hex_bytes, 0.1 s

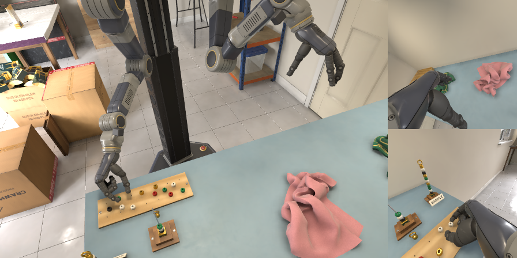R -279 630 378, 49 74 -47, -69 0 -72, 13, tips 15 27 125, 15 67 126, 6 44 74, -10 40 66, -21 39 59. L 308 364 571, 1 100 -9, -78 6 62, 96, tips 15 12 123, 21 -106 124, 4 -106 125, -13 -107 122, -28 -104 102. Base. Camera 1485, -5 69 72, 100 8 0

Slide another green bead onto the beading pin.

7978067C37F380080FDD2800800800800800800800800800800800800800800800800800800800800800000800800800800800800800800800800800800800800800800800800
